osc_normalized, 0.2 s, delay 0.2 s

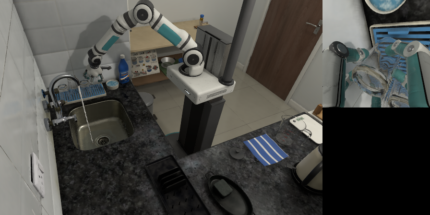R 554 -440 947, 4 -45 -89, 92 37 -15, 58, tips 0 -34 144, 37 -13 145, 23 34 145, -21 29 145, -35 -12 144. Base. Camera 797 886 1804, -39 -64 -66, -87 49 5

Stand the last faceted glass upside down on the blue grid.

[0.000, 0.002, -0.041, 0.000, 0.000, 0.000, 0.45, 0.000, 0.000, 0.000, 0.000, 0.000, 0.000, 0.000, 0.000, 0.000, 0.000, 0.000, 0.000, 0.000, 0.000, 0.000, 0.000, 0.000, 0.000]
